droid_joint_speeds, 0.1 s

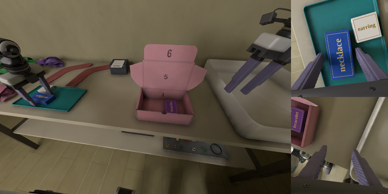R joints 114 51 -93 85 -67 101 -154, 482 -274 162, -1 17 -99, 20 -96 -17, 60. L joints 111 75 -111 75 -97 90 -97, 451 614 25, 2 21 -98, 100 -9 0, 77. Torso joints 195. Base. Head 9 43. Camera 152 12 389, 72 11 -68, 15 -99 0

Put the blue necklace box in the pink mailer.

[0.00, 0.00, 0.00, 0.00, 0.00, 0.00, 0.00, 0.53, -0.01, 0.00, 0.00, 0.03, 0.00, 0.00, 0.03, 0.44, 0.000, 0.000, 0.000, 0.00, 0.00, 0.00]
